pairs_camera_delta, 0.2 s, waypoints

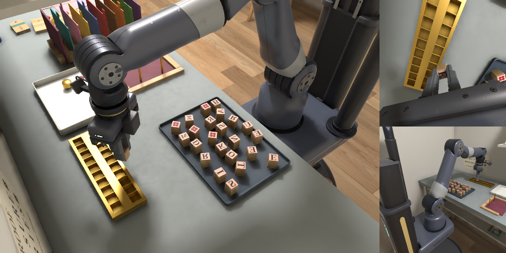R -142 50 670, 0 68 73, 30 -70 65, 19. Base. Camera 1390, 0 -68 -74

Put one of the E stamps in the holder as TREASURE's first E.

position x=-49 y=-3 z=+4 rotation rx=-0.1 ry=+15.6 rz=+16.9 grip=-4
